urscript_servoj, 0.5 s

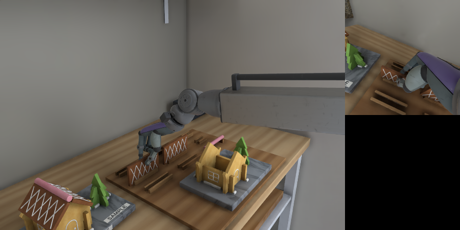R joints -2 82 260 23 -44 -1, 898 107 71, 1 37 -93, 100 -2 0, 0, tips 15 36 122, 16 63 122, 6 36 87, -8 31 78, -18 32 70. Torso joints 695. Base. Camera 362 629 506, 59 -72 -37, -78 -63 -2
servoj([-0.0278, 1.4316, 0.260, 0.3941, -0.7716, -0.0111])
rq_move(255)
set_thumb([0.015, 0.036, 0.122])
set_index([0.016, 0.063, 0.122])
set_middle([0.006, 0.036, 0.087])
set_ring([-0.008, 0.031, 0.078])
set_little([-0.018, 0.032, 0.070])
set_torso([0.695])
set_base([0.000, 0.000, 0.0000])

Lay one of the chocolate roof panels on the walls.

servoj([-0.0278, 1.4282, 0.260, 0.3946, -0.7685, -0.0124])
set_thumb([0.015, 0.042, 0.122])
set_index([0.016, 0.065, 0.122])
set_ring([-0.008, 0.031, 0.077])
set_little([-0.018, 0.032, 0.071])
